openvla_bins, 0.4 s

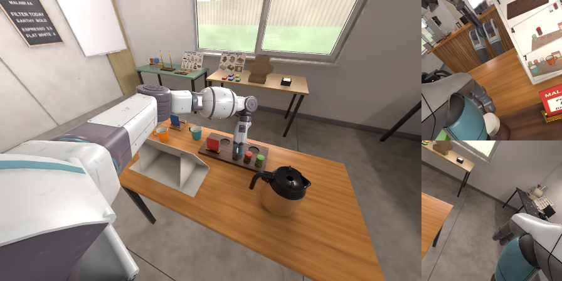R 679 224 -28, 0 75 66, 63 -51 58, 119, tips 21 -14 152, 30 130 154, 6 130 155. L 143 57 786, 0 75 67, 18 -66 73, 48, tips 22 -23 154, 30 -91 155, 5 -92 155. Base. Head 39 41. Camera 1449, 0 -75 -66

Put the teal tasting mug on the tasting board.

128 128 128 128 128 128 255 128 128 128 128 128 128 128 128 128 128 124 124 128 128 128 113 128 128 128 128 128 128 129 128 128 128 128 128 128 128
